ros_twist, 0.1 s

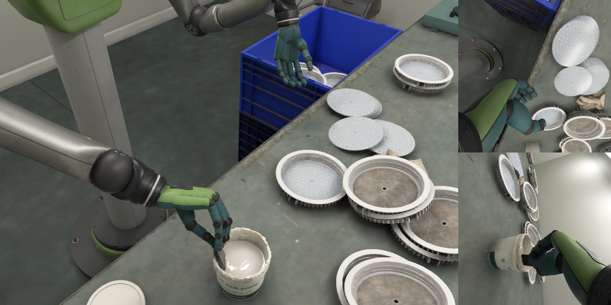R 689 -281 127, 64 -20 -75, 52 82 22, 0, tips 16 44 123, 21 55 126, 5 51 125, -12 47 121, -28 50 110. L 594 267 163, 75 -54 -38, 31 -22 92, 52, tips 15 -13 124, 21 -80 125, 4 -81 126, -13 -81 122, -28 -82 109. Camera 930 -591 718, -41 60 -69, 83 57 0

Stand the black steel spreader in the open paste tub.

right_twist: {linear: {x: 0.000, y: 0.000, z: 0.000}, angular: {x: 0.00, y: 0.00, z: 0.00}}
right_gripper: {position: 0.000}
right_thumb: {thumb_x: 0.000, thumb_y: 0.000, thumb_z: 0.000}
right_index: {index_x: 0.000, index_y: 0.000, index_z: 0.000}
right_middle: {middle_x: 0.000, middle_y: 0.000, middle_z: 0.000}
right_ring: {ring_x: 0.000, ring_y: 0.000, ring_z: 0.000}
right_little: {little_x: 0.000, little_y: 0.000, little_z: 0.000}
left_twist: {linear: {x: 0.000, y: 0.000, z: 0.000}, angular: {x: 0.00, y: 0.00, z: 0.00}}
left_gripper: {position: 0.052}
left_thumb: {thumb_x: 0.000, thumb_y: 0.000, thumb_z: 0.000}
left_index: {index_x: 0.000, index_y: 0.000, index_z: 0.000}
left_middle: {middle_x: 0.000, middle_y: 0.000, middle_z: 0.000}
left_ring: {ring_x: 0.000, ring_y: 0.000, ring_z: 0.000}
left_little: {little_x: 0.000, little_y: 0.000, little_z: 0.000}
